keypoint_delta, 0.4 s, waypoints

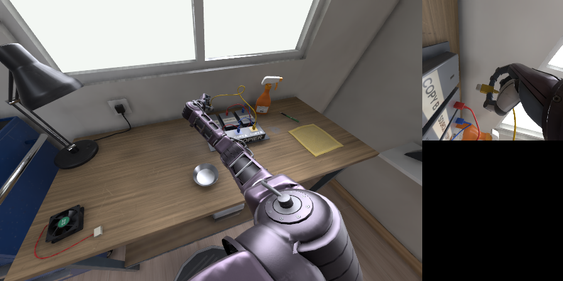R 3 407 653, 76 46 47, -44 -17 88, 5, tips 15 25 91, 20 49 92, 5 38 53, -9 36 47, -18 35 43. Base. Head -39 46. Camera 524, 0 72 69, 100 0 0

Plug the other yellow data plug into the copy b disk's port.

R486544522512496474520502467t502512495i497488492m500500501r500500500l501498501 B500500500
